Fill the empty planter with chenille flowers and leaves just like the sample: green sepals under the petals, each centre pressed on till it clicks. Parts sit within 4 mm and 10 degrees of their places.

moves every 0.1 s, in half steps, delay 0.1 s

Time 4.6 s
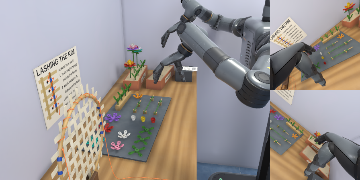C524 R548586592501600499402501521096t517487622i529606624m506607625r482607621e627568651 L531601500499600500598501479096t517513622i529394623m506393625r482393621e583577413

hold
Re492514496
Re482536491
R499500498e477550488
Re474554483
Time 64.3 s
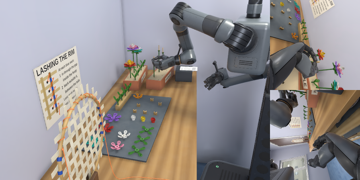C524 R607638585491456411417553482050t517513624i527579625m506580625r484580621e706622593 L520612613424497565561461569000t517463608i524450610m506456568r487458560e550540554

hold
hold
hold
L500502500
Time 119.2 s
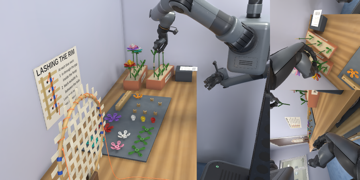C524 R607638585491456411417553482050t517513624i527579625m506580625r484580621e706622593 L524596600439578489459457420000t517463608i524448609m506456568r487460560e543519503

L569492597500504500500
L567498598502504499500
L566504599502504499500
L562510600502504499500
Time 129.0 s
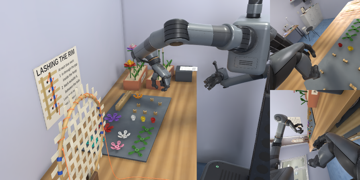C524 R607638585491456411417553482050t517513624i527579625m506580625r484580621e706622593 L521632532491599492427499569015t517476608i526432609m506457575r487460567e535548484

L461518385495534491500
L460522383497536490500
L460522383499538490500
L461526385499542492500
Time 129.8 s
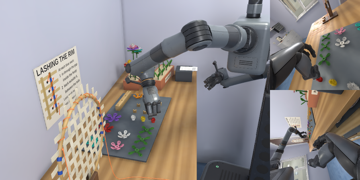C524 R607638585491456411417553482050t517513624i527579625m506580625r484580621e706622593 L505643485502600496484504599015t517476608i526432609m506457575r487460567e550547460

L490524468506538500500
L495518485505528503500
L499512496503518503500
L500506500503510501500
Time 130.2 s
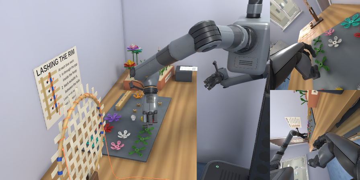C524 R607638585491456411417553482050t517513624i527579625m506580625r484580621e706622593 L504647481501600500507500600015t517476608i526432609m506457575r487460567e554546456

hold
hold
hold
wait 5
L499508503
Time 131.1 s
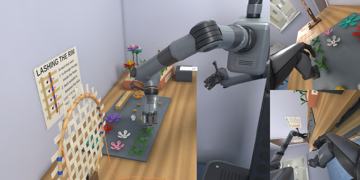C524 R607638585491456411417553482050t517513624i527579625m506580625r484580621e706622593 L504647481500600500508500600015t517476608i526432609m506457575r487460567e555546456

L497518503e487498513
L498524501
L498526501
L499524498
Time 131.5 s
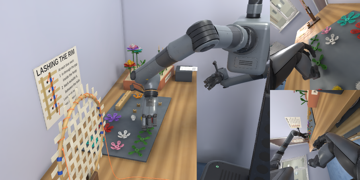C524 R606638585491456411417553482050t517513624i527579625m506580625r484580621e706622593 L503652481501600500508500600015t517476608i526432609m506457575r487460567e552547458

L500520500
L502516499
L500510500
L500504500
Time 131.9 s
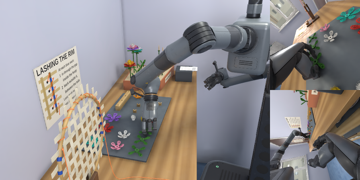C524 R607638585491456411417553482050t517513624i527579625m506580625r484580621e706622593 L503656481501600500508500600015t517476608i526432609m506457575r487460567e550548460

hold
hold
Lt500495500i499505500
hold
Li499505500
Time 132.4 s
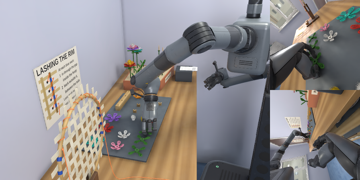C524 R607638585491456411417553482050t517513624i527579625m506580625r484580621e706622593 L503656481500600500508500600010t517473608i526435609m506457575r487460567e550548460

Li499505500
Lt500499500i499505500
Lt500498500i499505500
Lt500502499i500501499
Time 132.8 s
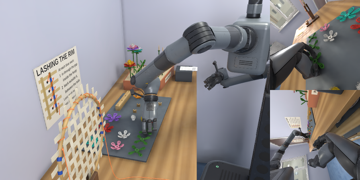C524 R607638585491456411417553482050t517513624i527579625m506580625r484580621e706622593 L503656481500600500508500600006t517471608i525440609m506457575r487460567e550548460

Lt501499498i500502498m500500499r500500499
Lt501496498i500504497m500500497r500500497
Lt501494498
Li500505498m500500497r500500497
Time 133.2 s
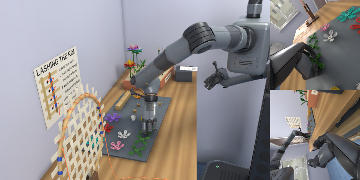C524 R607638585491456411417553482050t517513624i527579625m506580625r484580621e706622593 L503656481500600500508500600005t517471607i525441608m506457573r487460565e550548460

Lt501494498m500500497r500500497
Lt501495499i500506498m500500497r500500497
Lm500500497r500500497
Lt501495499m500500497r500500497
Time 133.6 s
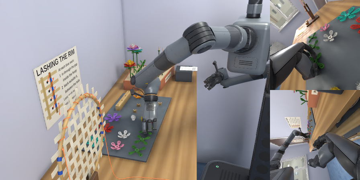C524 R607638585491456411417553482050t517513624i527579625m506580625r484580621e706622593 L503656481500600500508500600004t517470607i525442608m506456569r487460561e550548460

L500494500
L500484500t501494498m500500497r500499498
L500470500
L498458501500502500500
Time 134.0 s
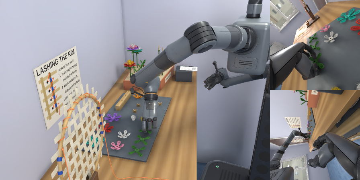C524 R606638585491456411417553482050t517513624i527579625m506580625r484580621e706622593 L503654481500600500508500600004t517470607i525442609m506456566r487459559e551548459

L487454504499514496500m500499498r500499499
L470456512498528492500
L457456531498540488500
L451450556500548487500m500499499r500499499
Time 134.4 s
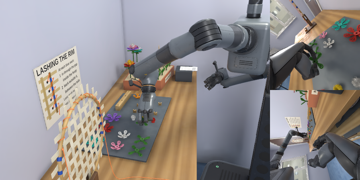C524 R607638585491456411417553482050t517513624i527579625m506580625r484580621e706622593 L498642484506600499527500596004t517469607i525442609m506455564r487458557e554545457

L454448580500550487500
L462448598503550489500
L473450605503548491500e476482535
L483454609504544492500
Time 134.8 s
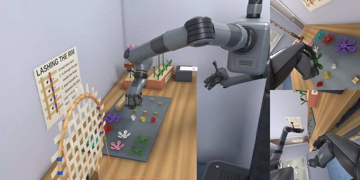C524 R607638585491456411417553482050t517513624i527579625m506580625r484580621e706622593 L489631504514599496561495579004t517469607i525442608m506455563r486457557e549542464

L490458611506542492500
L498462612506540492500
L503464613507540496500
L507466613507540496500
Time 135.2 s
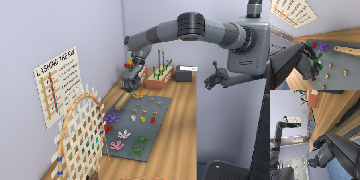C524 R607638585491456411417553482050t517513624i527579625m506580625r484580621e706622593 L488623526518598495580489559004t517469607i525442608m506455563r486457557e544540471

L512466614507538496500
L516468615510538497500e482486548
L520472613510540497500
L524474612510542497500
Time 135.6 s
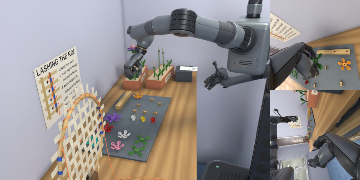C524 R607638585491456411417553482050t517513624i527579625m506580625r484580621e706622593 L491616551519598495593484532004t517469607i525442608m506455563r486457557e539538481

L530478612510542499500
L534478611511544501500
L538482610511546503500
L543486608512548505500e492498547
